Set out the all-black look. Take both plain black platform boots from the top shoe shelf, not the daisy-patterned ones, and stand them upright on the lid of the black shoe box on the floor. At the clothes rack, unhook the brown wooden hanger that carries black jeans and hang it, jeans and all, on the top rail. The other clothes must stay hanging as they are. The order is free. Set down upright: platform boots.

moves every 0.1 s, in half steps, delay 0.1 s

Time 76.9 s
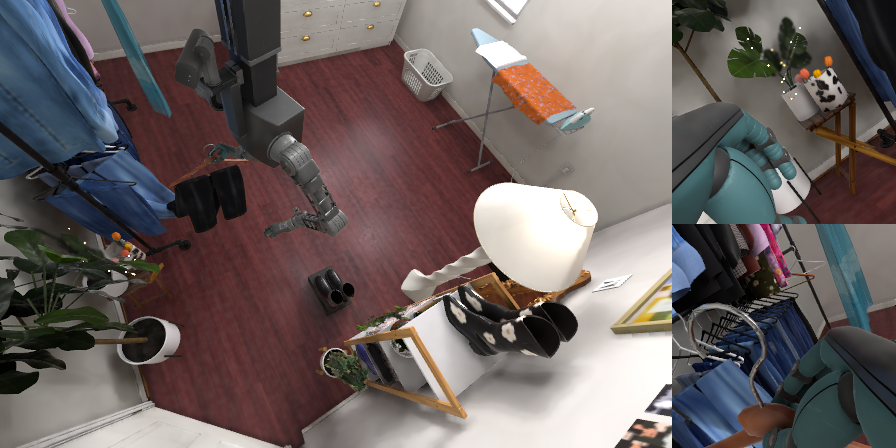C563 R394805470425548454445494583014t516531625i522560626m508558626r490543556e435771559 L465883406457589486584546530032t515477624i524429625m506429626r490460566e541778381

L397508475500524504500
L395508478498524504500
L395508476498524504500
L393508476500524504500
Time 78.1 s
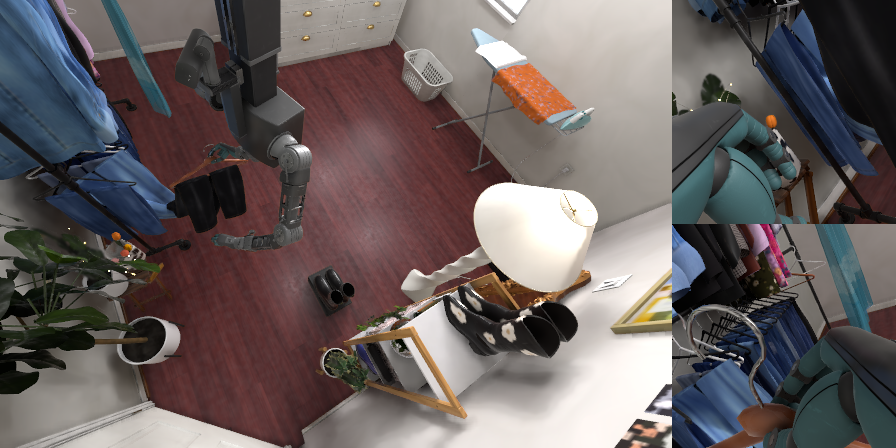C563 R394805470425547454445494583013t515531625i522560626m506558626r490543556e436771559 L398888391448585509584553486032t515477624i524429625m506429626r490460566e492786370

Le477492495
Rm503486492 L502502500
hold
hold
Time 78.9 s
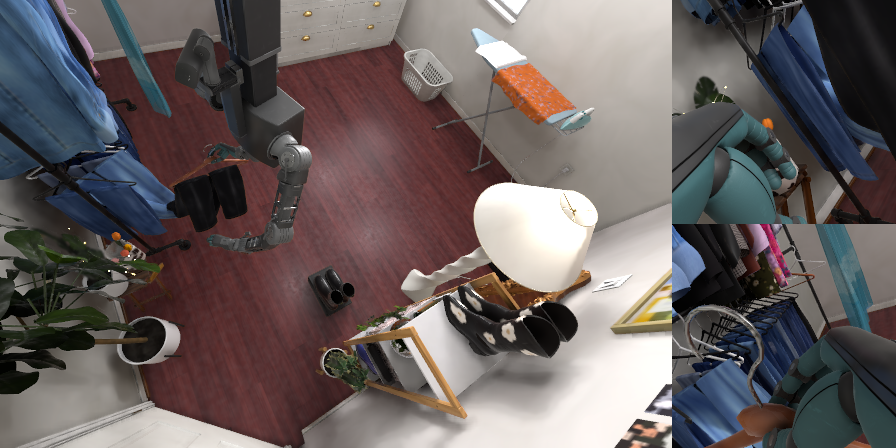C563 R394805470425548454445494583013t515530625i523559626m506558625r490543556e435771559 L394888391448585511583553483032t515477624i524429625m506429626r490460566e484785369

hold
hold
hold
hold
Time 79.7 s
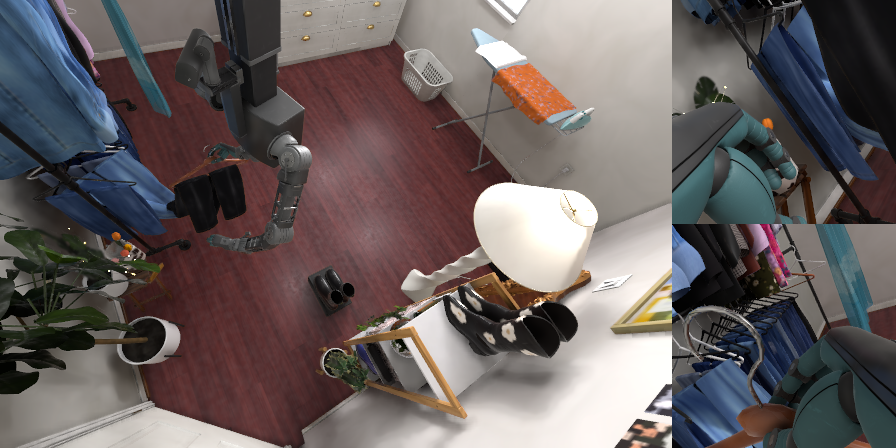C563 R394805470425548454445494583013t515530625i523559626m506558625r490543556e435771559 L394888391448585511583553484032t515477624i524429625m506429626r490460566e484785369

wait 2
R500498500500498500500
L502500498 B500500499
B500500498
R502496500 L502500498 B500501497
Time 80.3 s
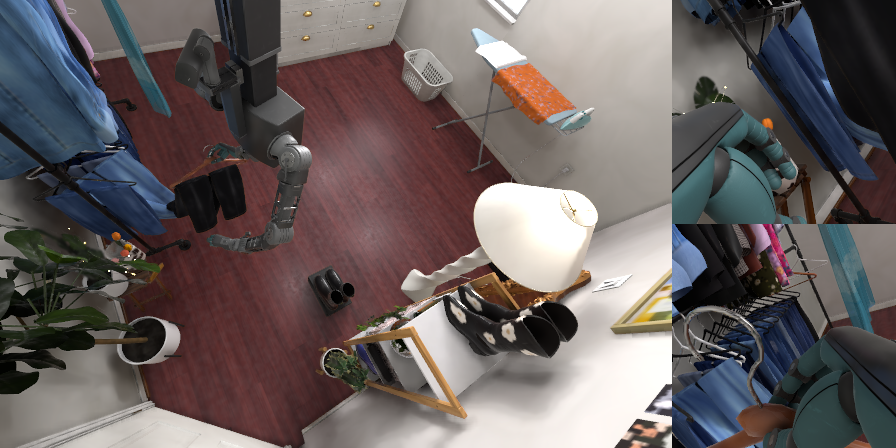C563 R394805470426548453444494583013t515530625i523559626m506558625r490543556e435771559 L394888391448585511583553483032t515477624i524429625m506429626r490460566e484785369

R502496498 L504500500500498500500 B500501497
L506500497 B500500497
R500498498500498498500 L504500498 B500500496
Rt505532487m499486493 L502500498500498500500 B500501495
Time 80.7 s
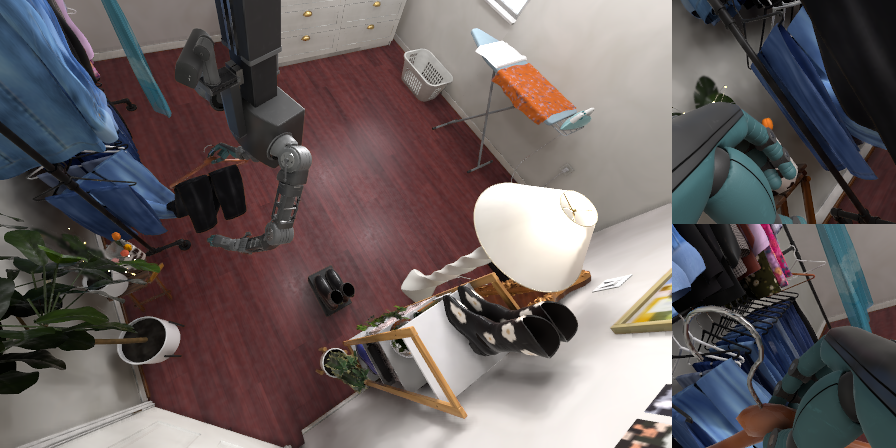C563 R394805470425548454445494583013t515530625i523559626m506558625r490543556e436771559 L394888391448585511583553483032t515477624i524429625m506429626r490460566e484785368

R500496498502498500500 L504500498 B501501494
R502498496502498500500 L507500495500498500500 B501501494
R500498496500498500500 L506498495 B500501494
R500498498500498500500 L508500497500496500500 B500501493
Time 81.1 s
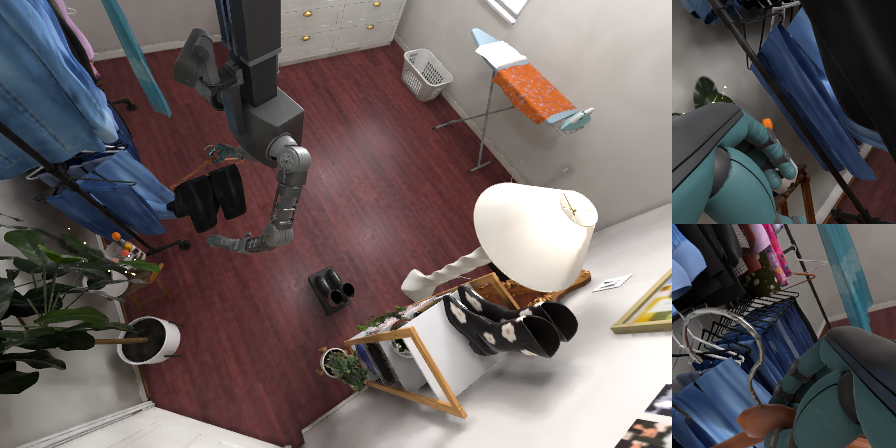C563 R394805470426548454444494583013t514531625i523559626m507558625r490543556e437771559 L394888390448585511583553483032t515477624i524429625m506429626r490460566e484785367

R502496498500496500500 L510502497 B500501492
R499496494500496500500 L507500495500496500500 B500501491
R499496494500496500500 L507500495500496500500 B501501491
R500498496 L507500495500496500500 B501501491
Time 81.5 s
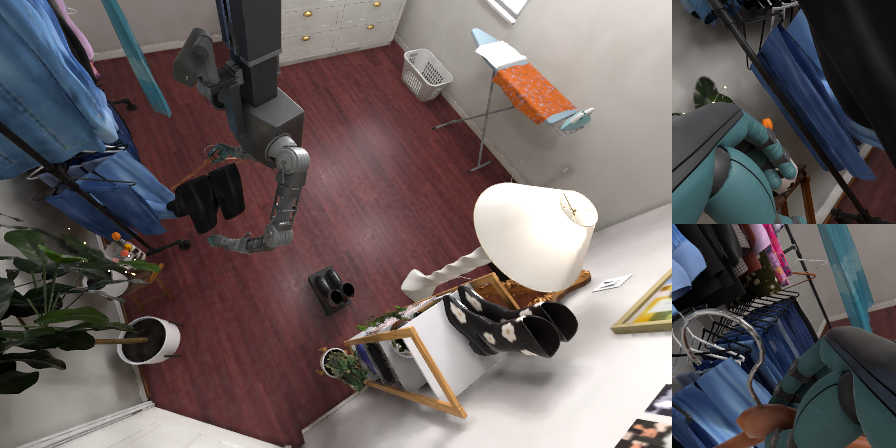C563 R394805470426548453444494583013t514531625i523559626m507558626r490543556e439771559 L394888391448585511583553483032t515477624i524429625m506429626r490460566e484785366

R498498496500496500500t508532487m499485492 L507500493500496500500 B500502490
R499498494500496500500 L511500495500496500500 B500502489
R499496494500496500500 L513500494500496500500 B501502488
R497496492500496500500 L509498493500494500500 B501501488
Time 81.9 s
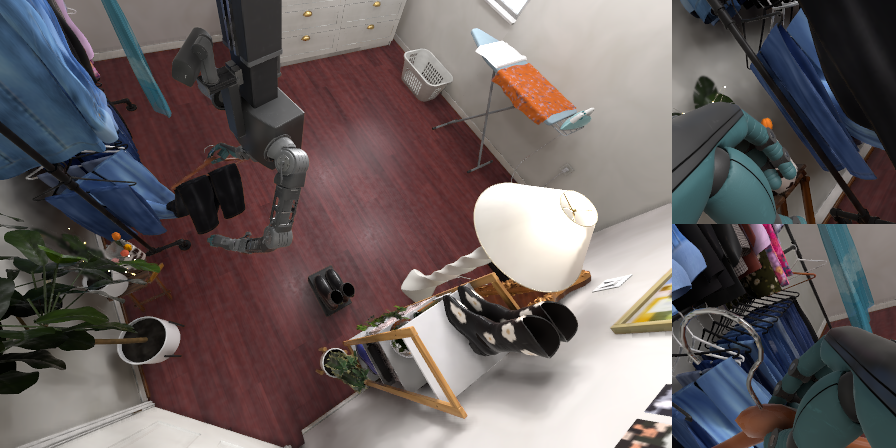C563 R394805470426548453444494583013t515531625i524559626m508558625r490543556e441772559 L395888391448585511583553483032t515477624i524429625m506429626r490460566e483785364

R497496492500496500500 L509498493500494500500 B500502488
R500498496500496500500 L513502494500496500500 B500502487
R502498496500494500500 L517502492500496500500 B501502486
R497498492500494500500 L511500489500494500500 B500502486
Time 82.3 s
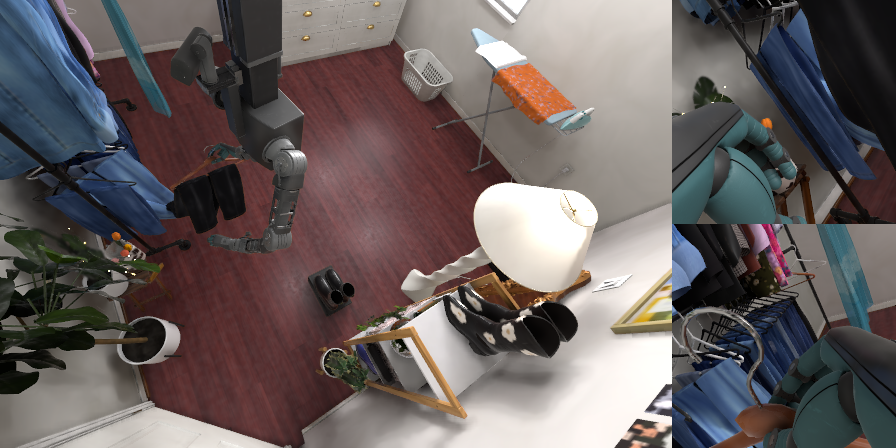C563 R394805470426548454444494583013t515531625i524559626m508558625r490543556e444772559 L394888391448585511583553483032t515477624i524429625m506429626r490460566e483785362

R495496491500494500500 L509498493500494500500 B500502486
R499498494500494500500 L518500496500494500500 B501502485
R497496492500494500500 L513500490500494500500 B501503484
R495496491500494500500 L511500489500492500500 B500503484
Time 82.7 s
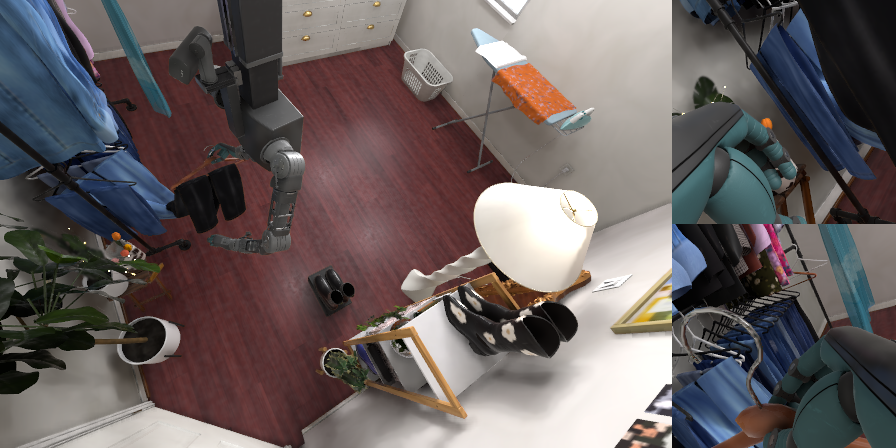C563 R394805470426548453444494583013t515531625i524559626m508558625r490543556e446773560 L394888391448585511583553483032t515477624i524429625m506429626r490460566e482785359

R499496490500494500500 L515500492500492500500 B500503484
R499498492500494500500 L519502494500494500500 B501503483
R495498491500494500500 L515500488500494500500 B501503482
R493496489500494500500 L513498487500492500500 B500503482
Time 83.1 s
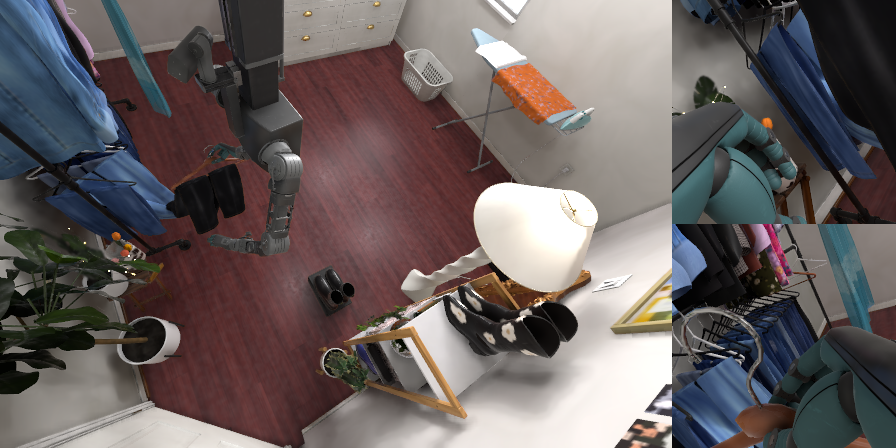C563 R394805470426548453444494583013t515531625i524559626m508558625r490543556e450773560 L395888391448585511583553483032t515477624i524429625m506429626r490460566e481785357

R497496492500492500500 L517500492500492500500 B500503482
R499498494500492500500 L519502492500492500500 B500503481
R495498491500492500500 L515500488500492500500 B500503481
R494498487500494500500 L515500488500492500500 B500503480
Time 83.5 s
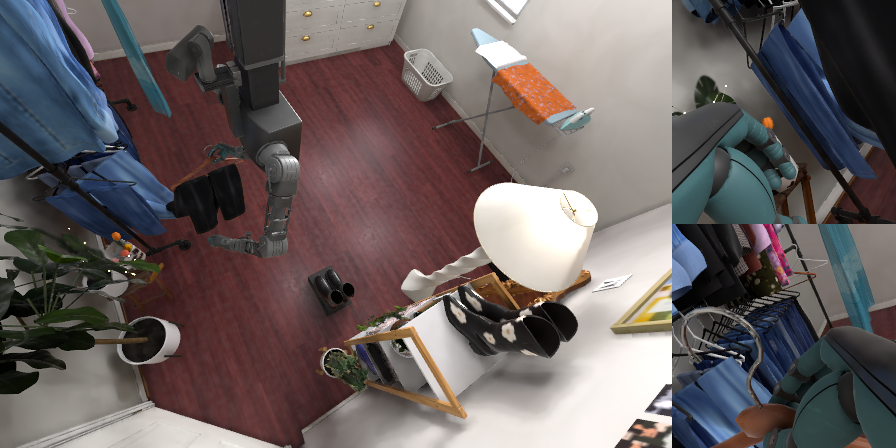C563 R394805470426548453444494583013t515531625i524559626m508558625r490543556e454774560 L394888391448585510583553484032t515477624i524429625m506429626r490460566e479785354

R495498489500494500500 L517500490500492500500 B500504480
R497496490500492500500 L517500490500492500500 B501504479
R495496489500492500500 L517500488500492500500 B501504479
R492496487500492500500 L515500486500492502500 B500504479
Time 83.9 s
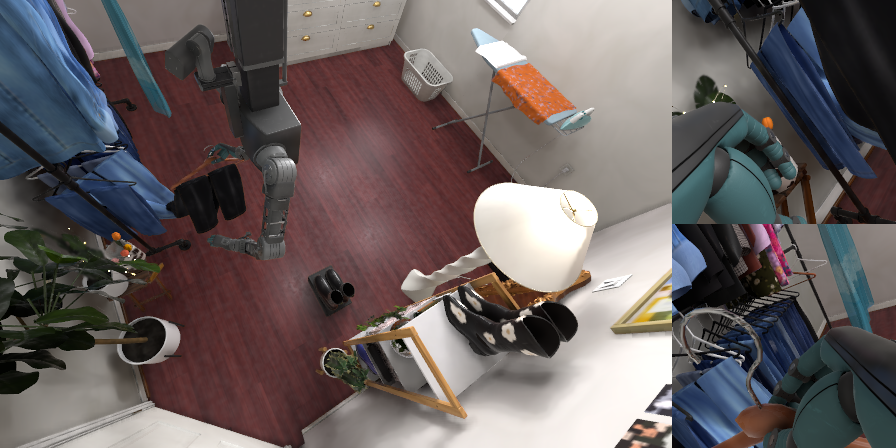C563 R394805470426548453444494583013t515531625i524559626m508558625r490543556e459775559 L394888391448585511583553484032t515477624i524429625m506429626r490460566e477785351

R495498489500492500500 L519500490500492500500 B499504479
R497498490500492500500 L521500490500492500500 B500504478
R495496491500492500500 L519500488500490500500 B500504477
R490496487500490500500m497485491 L512500485498490500500 B500504477
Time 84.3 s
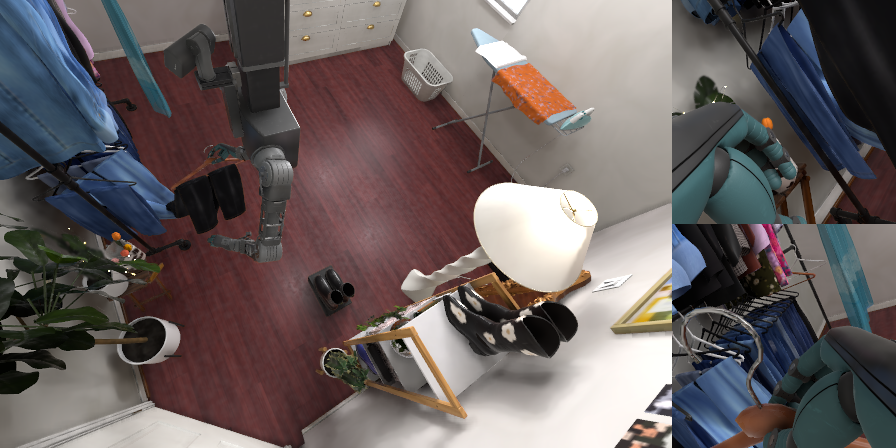C563 R394805470426548453444494583013t515531625i524559626m508558625r490543556e464776558 L395888391448585511583553484032t515477624i524429625m506429626r490460566e474785348

R493498489500490500500 L519500488500490500500 B500504477
R492498487500490500500 L521500488500492500500 B499504477
R492496487500492500500 L519500486500492500500 B499505477
R495498489500492500500t508532486m501486492 L519500488500490500500 B500505476
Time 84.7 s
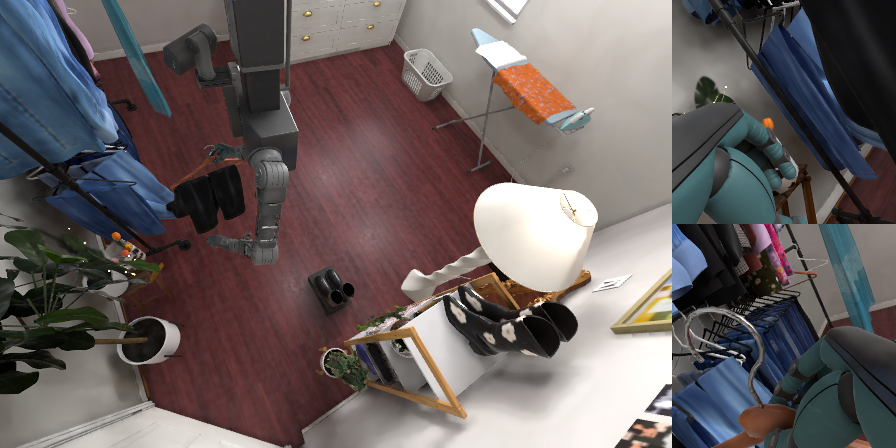C563 R394805470426548453444494582013t514531625i523559626m504558625r490543556e469777557 L394888391448585510583553483032t515477624i524429625m506429626r490460566e471784345

R490498487500490500500 L517500486500490500500 B499505476
R490496487502490500500 L517500488500490500500 B499505476
R493496489502490500500 L521502490500490500500 B499505476
R492496485500492500500 L518500484500490500500 B499504475
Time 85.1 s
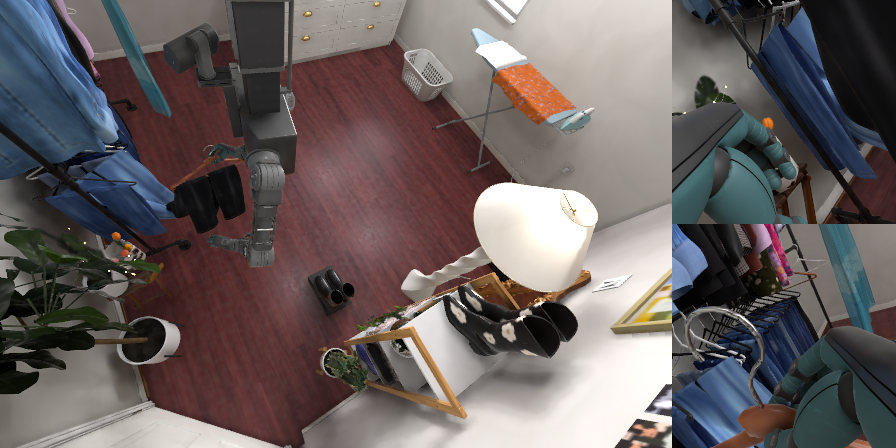C563 R394805470426548453444494582013t514531624i523560626m504558625r490543556e475778555 L395888391448585511583553484032t515477624i524429625m506429626r490460566e467784342

R490498485500492500500 L516500484500490500500 B499505475
R490498487500490500500 L517500488500490500500 B499505475
R490498487500490500500 L519500486500490500500 B499505475
R490496487500490500500 L521500486500490500500 B499505474
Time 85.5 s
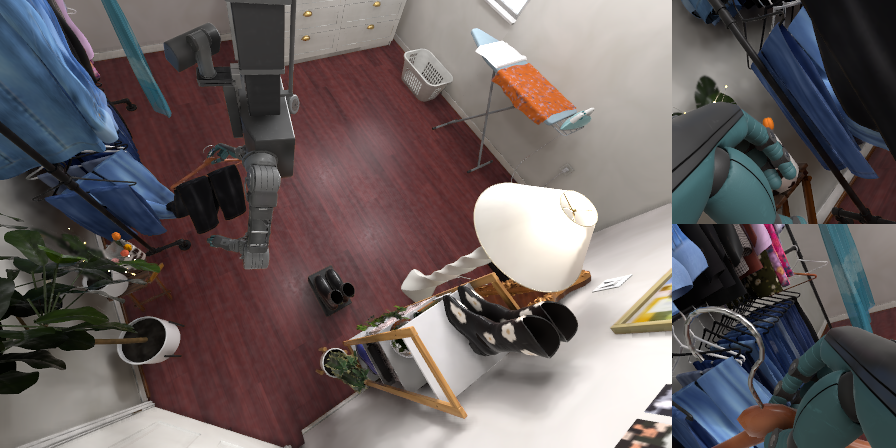C563 R394805470426548453444494582013t514531624i523560626m504558625r490543556e481779553 L394888390448585510583553484032t515477624i524429625m506429626r490460566e463784340

R490496485500490500500 L519500486500490500500 B498505474
R490496485500490500500 L516498484500490500500 B498505474
R490498485500490498500 L519500486500490500500 B499505475
R488496485500490500500 L517500486498488500500 B498505474
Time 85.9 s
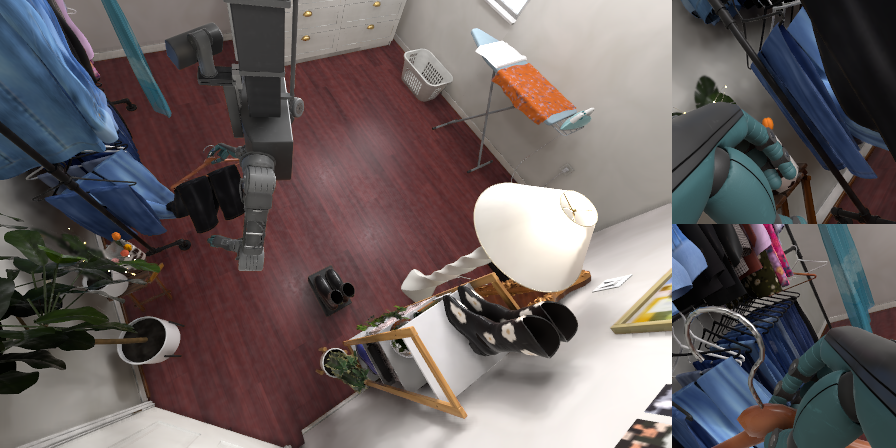C563 R394805470426548453444494583013t514531624i523560626m504558625r490543556e487780550 L395888390448585511583553484032t515477624i524429625m506429626r490460566e459784338

R488496485500490500500 L517500486498488500500 B498505474
R492498487500490500500 L521502488500490500500 B498505474
R488498483500490500500 L516500482500490500500 B498505474
R486496485500490500500 L514500482500490500500 B498505474
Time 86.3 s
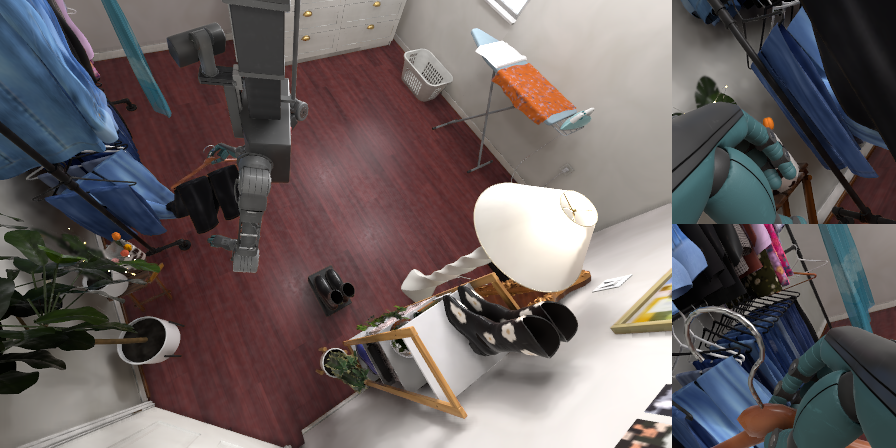C563 R394805470426548453444494583013t514531624i523560626m504558625r490543556e493782547 L394888391448585510583553483032t515477624i524429625m506429626r490460566e454784336

R488496485500490500500 L516500484500490500500 B498505474
R488498485500490500500 L517500486500490500500 B497505474
R488498483500490500500t507531487i497482493m501486493 L519500486500488500500 B497505474
R488496485500490500500 L518500484500488500500 B498505474
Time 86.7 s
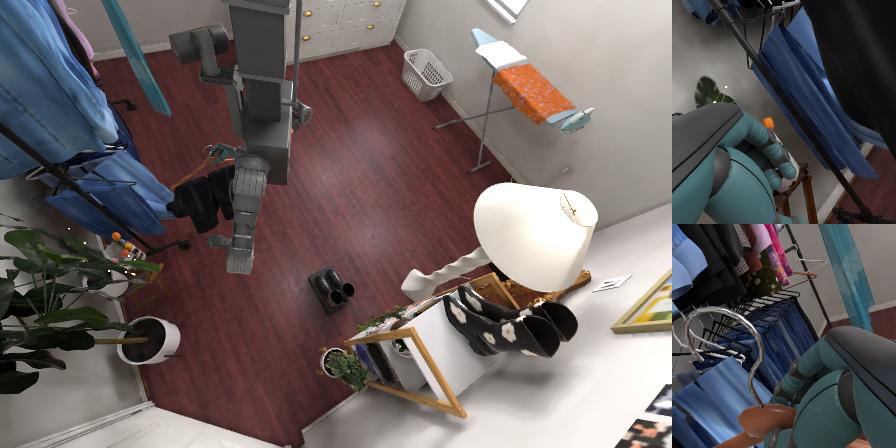C563 R394805470426548453444494582013t514531624i523560626m504558625r490543556e499784543 L394888391448585510583553483032t515477624i524429625m506429626r490460566e449784335

R488496485500490500500 L514500482500490500500 B498504474
R486496485500490500500 L512500485500490500500 B497504474
R488498485500490498500 L517500486500490500500 B497505474
R488498483500490500500 L518500484500490500500 B497505474
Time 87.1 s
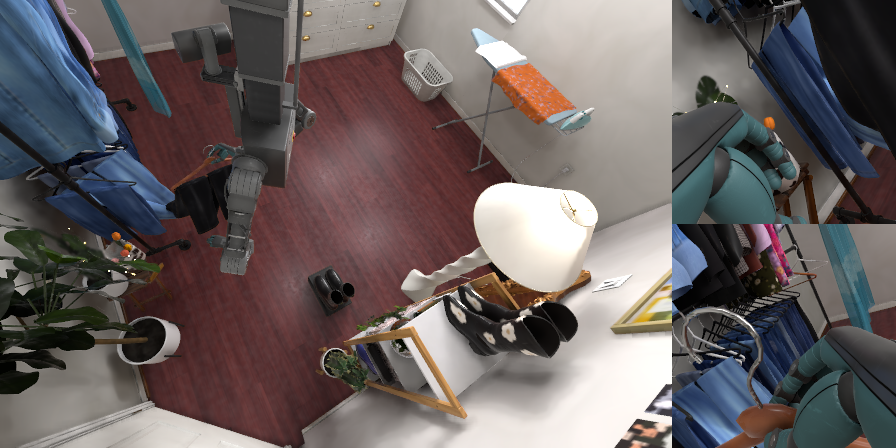C563 R394805470426548453444494582013t514531624i523560626m506558625r490543556e504785539 L394888391448585510583553484032t515477624i524429625m506429626r490460566e444784334

R486496481500490500500 L514500480500490500500 B497504474
R486498483500490500500 L515500486500490500500 B497504474
R486498485500490500500 L515500488500490500500 B497504474
R486498483500490500500e479510506 L514500484500488500500 B497504474
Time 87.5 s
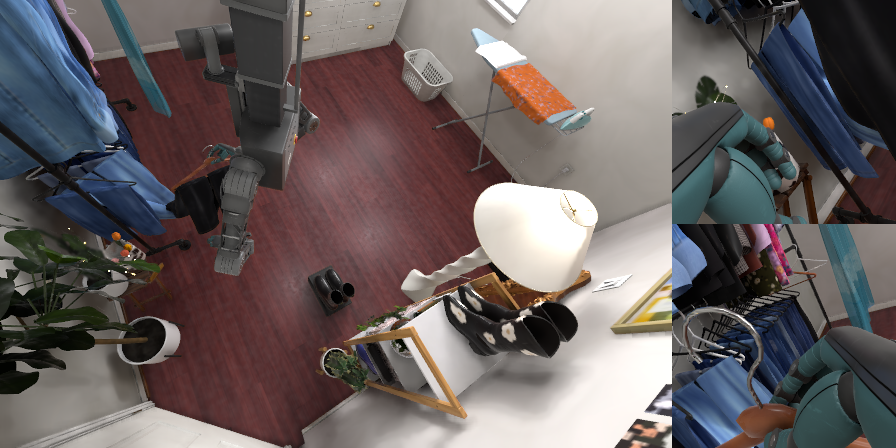C563 R394805470426548453444494583013t514531624i523560626m506558625r490543556e509787534 L394888390448585511583553484032t515477624i524429625m506429626r490460566e439784334

R488496483500490500500 L514500482500488500500 B497504475
R486496485500490500500 L514500484500490500500 B496504475
R486496485500490500500 L514500484500490500500 B496504475
R488498483500490500500 L514500482500490500500 B497504475
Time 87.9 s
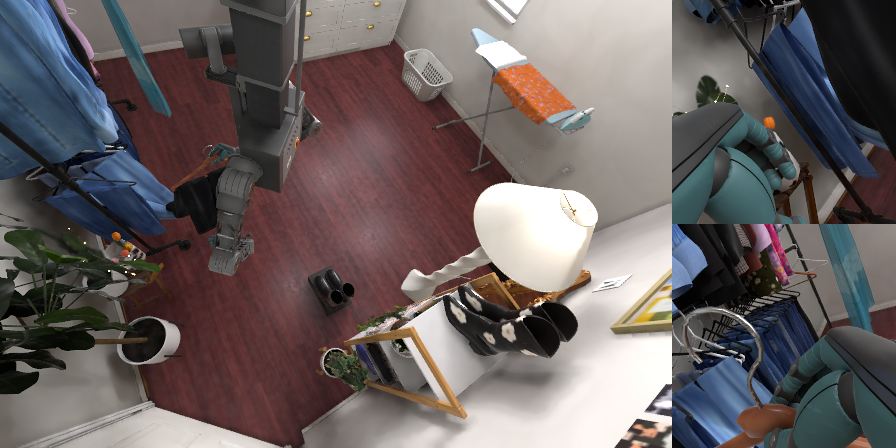C563 R394805470426548453444494582013t514531624i523560626m506558625r490543556e513789530 L394888390448585510583553484032t515477624i524429625m506429626r490460566e434784334

R486498483500492500500 L512500483500490500500 B497504475
R484496484500492500500 L510500485500490500500 B496503476
R488496483500490500500 L514500484500490500500 B496503476
R490498485500490500500 L516500484500490500500 B497504476
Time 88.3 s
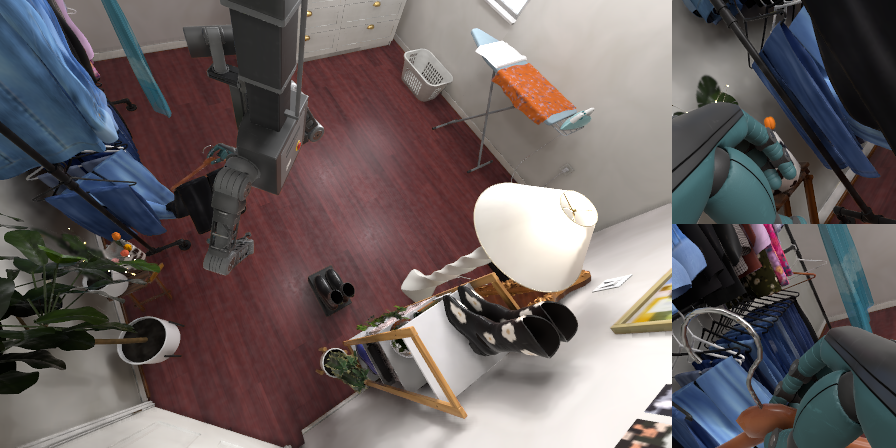C563 R394805470426548453444494583013t514531624i523560626m506558625r490543556e516791525 L394888390448585510583553484032t515477624i524429625m506429626r490460566e430784335

R486498483500490500500 L510500483500492500500 B497503476
R484496482500492500500 L508500483498492500500 B497503477
R488496487500492500500 L514500484498490500500 B497503477
R486496485500492500500 L512500485500490500500 B496503477
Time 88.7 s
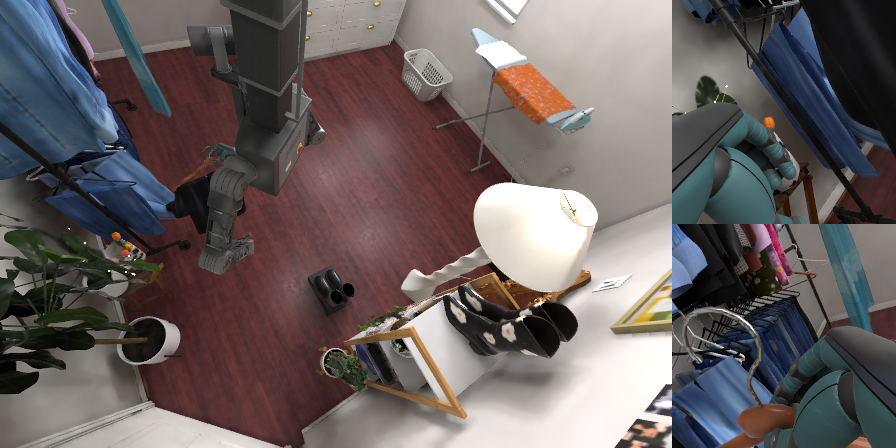C563 R393805469426548453444494583013t514531624i523560626m506558625r490543556e519793520 L394888390448585510583553483032t515477624i524429625m506429626r490460566e425785335

R486498485500490500500 L510500485500492500500 B496502478
R488498483500490500500 L510500485500492500500 B497502478
R488496485500492500500 L510500485500490500500 B497503478
R486496485500492500500 L508500485500490500500 B497503478
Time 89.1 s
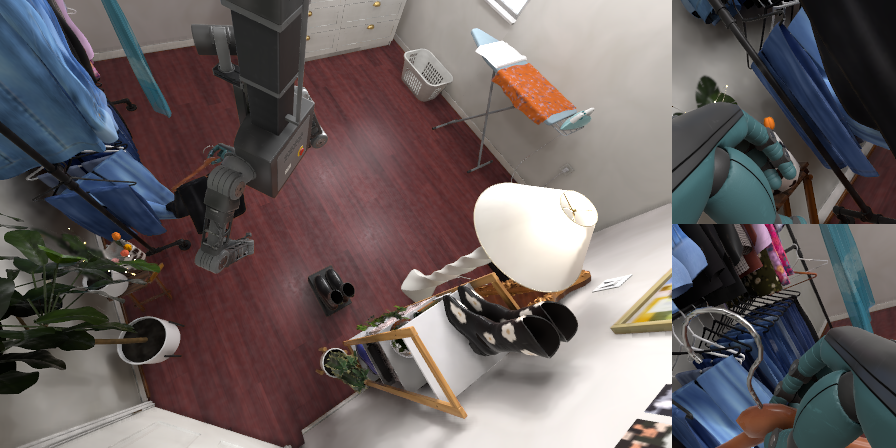C563 R394805470426548453444494582013t514531624i523560626m506558625r490543556e522795517 L395888390448585510583553484032t515477624i524429625m506429626r490460566e421785337

R486496483500492500500 L510500483500492500500 B497502479
R488498485500492498500e477506509 L510500485500492500500 B497502480
R488496487500492500500e479506510 L511500487500492500500 B497502480
R488496485500492500500e481504508 L508500485500492500500 B497502480
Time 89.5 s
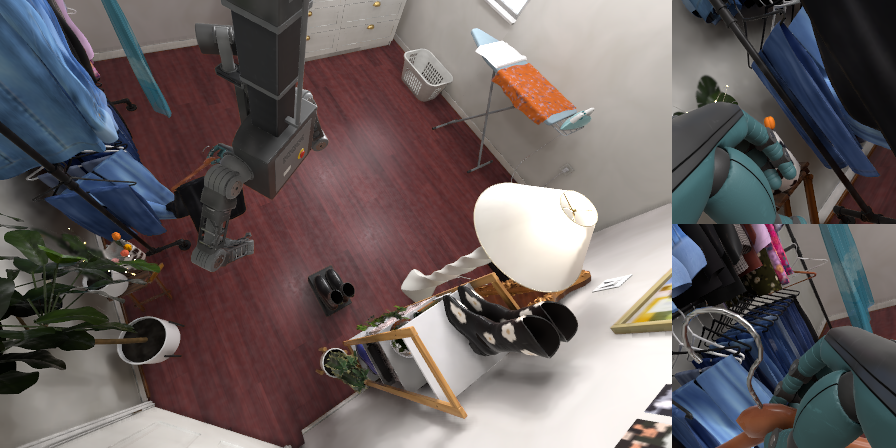C563 R393805470426548453444494582013t514531624i523560626m506558625r490543556e523796513 L394888390448585510583553484032t515477624i524429625m506429626r490460566e418785338

R488496485500494500500e482504504 L510500485500492500500 B497502480
R488496487500494500500 L508500485500492500500 B497502481
R488498487500492500500 L509500487500492500500 B497501482
R488498487500492500500 L509500487500492500500 B497501482
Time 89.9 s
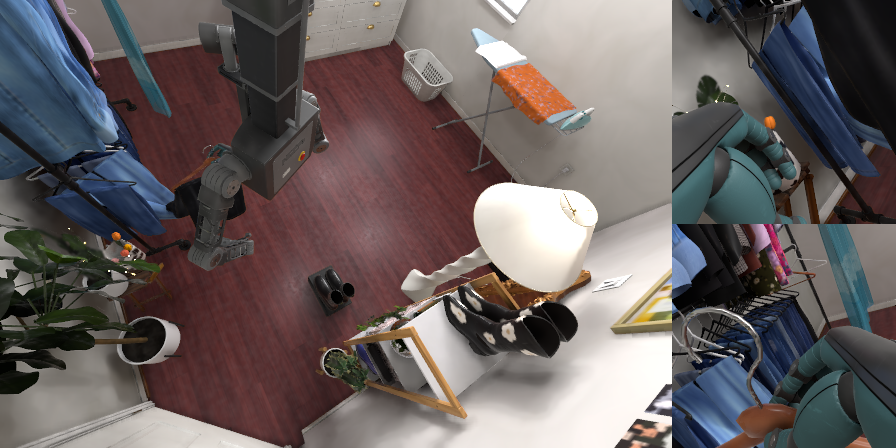C563 R393804469426548453444494583013t514531624i523560626m506558625r490543556e524797510 L394888390448585510583553484032t515477624i524429625m506429626r490460566e415785340

R490498487500494500500 L509500489500494500500 B497502482
R488496487500494500500 L506500485500494500500 B497502482
R488496485500494500500 L506498483500492500500 B498501483
R491496489500494500500 L509500489500492500500 B498501484
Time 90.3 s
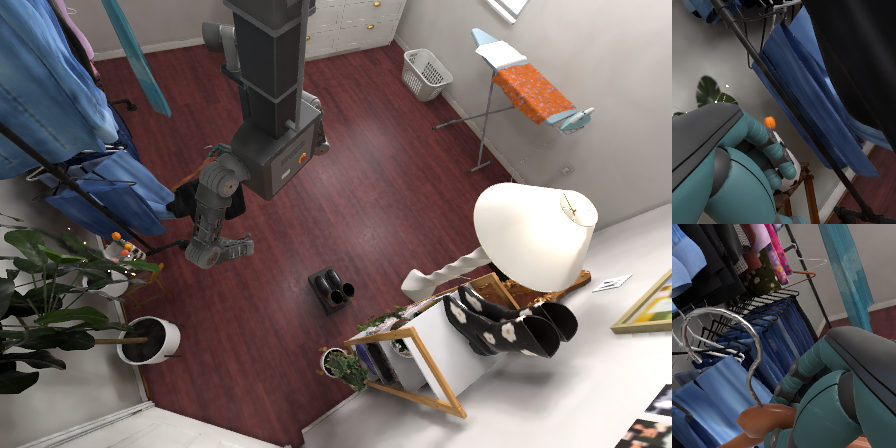C563 R393805469426548453444494583013t514531624i523560626m506558625r490543556e526798507 L394888390448585510583553484032t515477624i524429625m506429626r490460566e412785341

R491498491500494500500 L507500491500494500500e500502502 B498501485
R491498489500494500500 L507500487500494500500 B497501485
R490496487500494500500 L505500487500494500500 B497501485
R493496489500494500500 L507500489500494500500 B498501485
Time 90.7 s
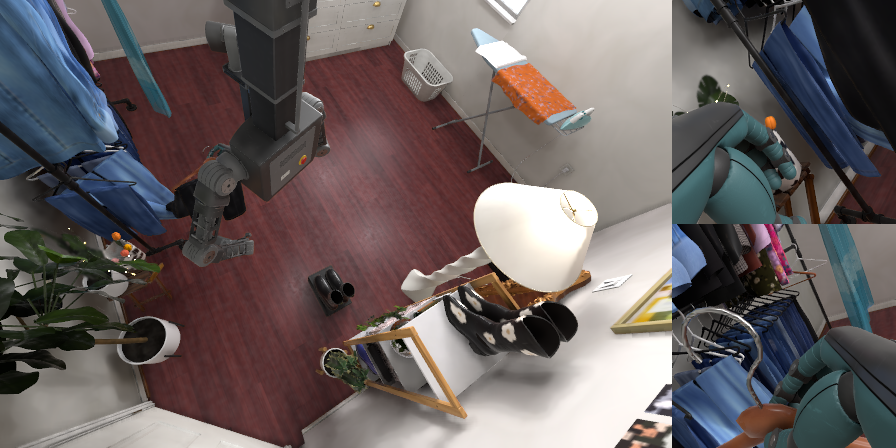C563 R393805469426548453444494582013t514531624i523560626m506558625r490543556e527799505 L394888390448585510583553484032t515477624i524429625m506429626r490460566e409785343

R493498491500494500500 L505500489500494500500 B498501486
R491496491500496500500 L505500489 B498501487
R491496491500496500500 L507500489498496500500 B498501488
R493498489500496500500 L507500489498494500500 B499500488
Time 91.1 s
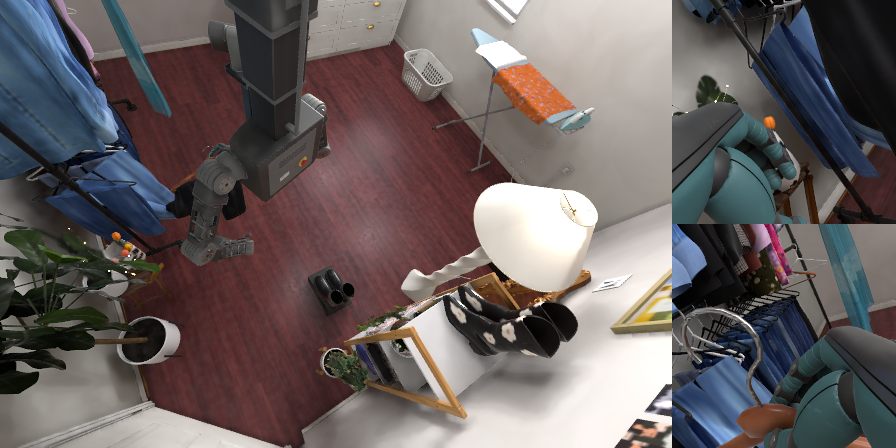C563 R394804469426548453444494582013t514531624i523560626m506558625r490543556e528799503 L394888390448585511583553484032t515477624i524429625m506429626r490460566e407785345

R493498493500496500500 L505500491500494500500 B499500488
R493496495500496500500 L505500493 B498501489
R493496493500496500500e487500512 L503500492500496500500 B498501490
R495498489500496500500 L503500490500496500500 B498500490
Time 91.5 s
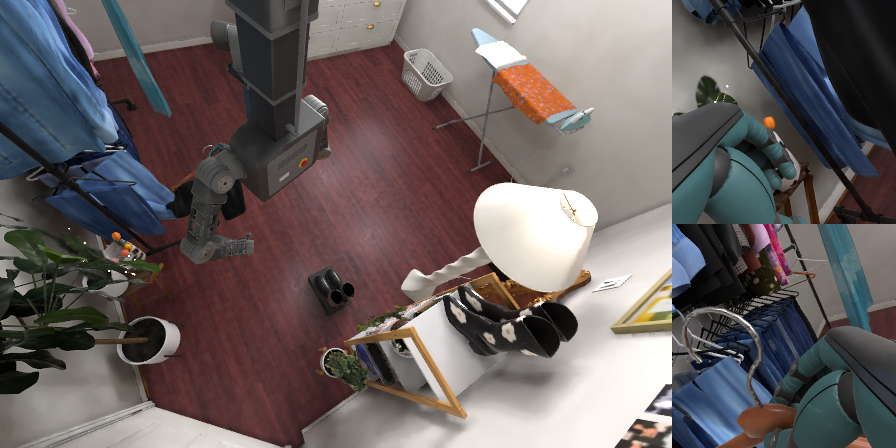C563 R393805470426548453444494582013t514531624i523560626m506558625r490543556e528799501 L394888390448585510583553483032t515477624i524429625m506429626r490460566e406786346

R495498494 L503500494500496500500 B499500490
R496496496500496500500 L504500496500496500500 B499501491
R493496493 L501500492 B499501492
R495496494500498500500 L501500494500498500500 B499500493
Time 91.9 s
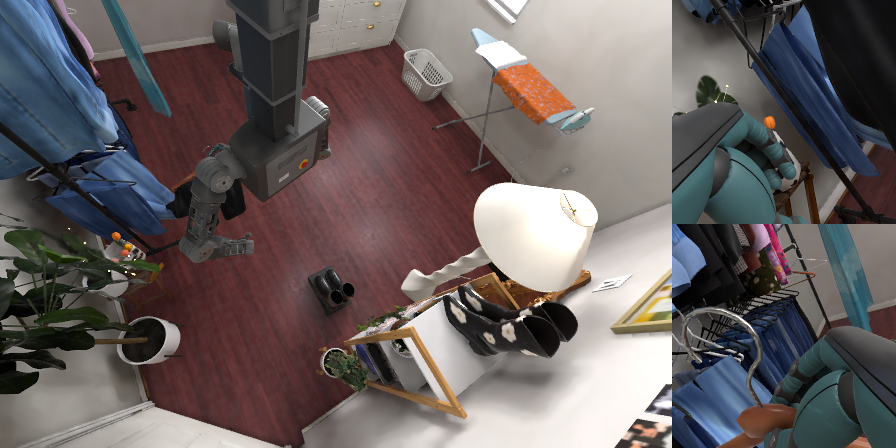C563 R394805470426548453444494582013t514531624i523560626m506558625r490543556e528800501 L394888390448585510583553484032t515477624i524429625m506429626r490460566e404786347

R497498494500498500500 L506500495500496500500 B499500493
R498496496 L506500497 B499500494
R496496496500498500500 L501500494500498500500 B499500494
R498496496 L501500494500498500500 B499500495
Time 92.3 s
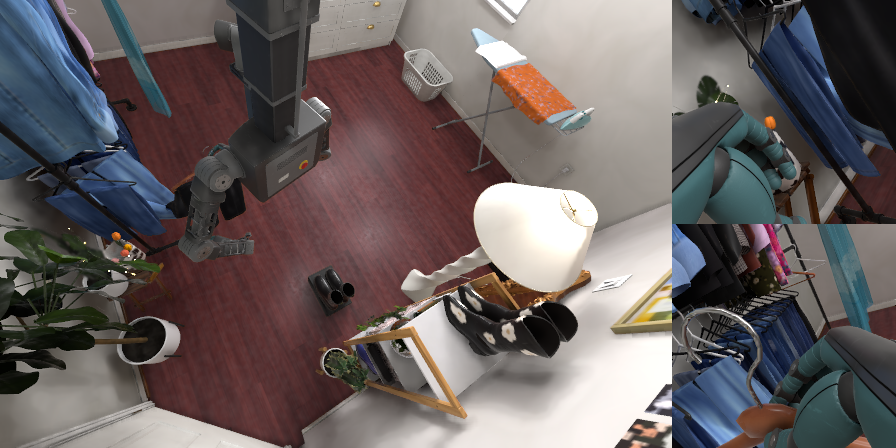C563 R394805469426548453444494583013t514531624i523560626m506558625r490543556e529800499 L394888390448585510583553484032t515477624i524429625m506429626r490460566e404786348

R500498498502498500500 L502500498 B499500495
R500498498 L502500500500498500500 B500501496
R498498500 L500500498 B500501497
R496496498 B500500498
